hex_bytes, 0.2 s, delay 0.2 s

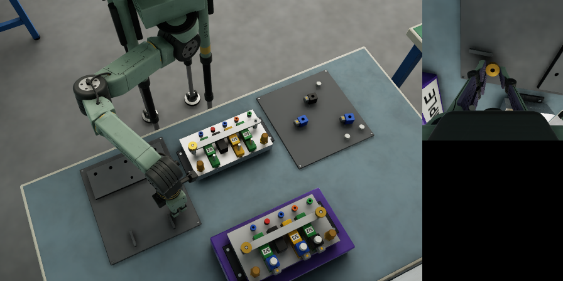R -131 1111 337, 0 100 0, -59 0 81, 26. Base. Camera 1149, -2 90 44, 100 2 0

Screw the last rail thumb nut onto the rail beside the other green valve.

68B82F6927F78044D1FF2800800800
